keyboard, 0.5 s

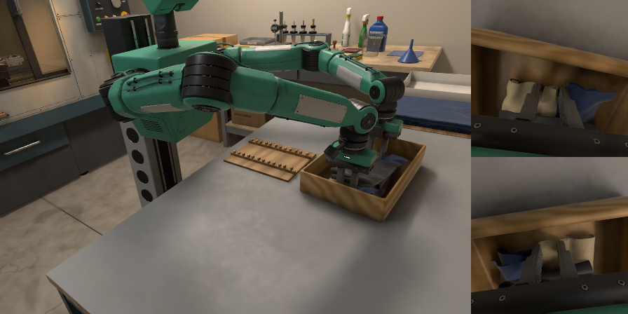R 270 489 688, -1 100 -1, -77 -1 64, 22. L 418 485 862, 0 100 0, 77 0 -64, 27. Base. Camera 514, -3 48 88, 100 6 0

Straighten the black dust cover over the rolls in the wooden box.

R> a7 w6 x19 L> a5 w5 x19
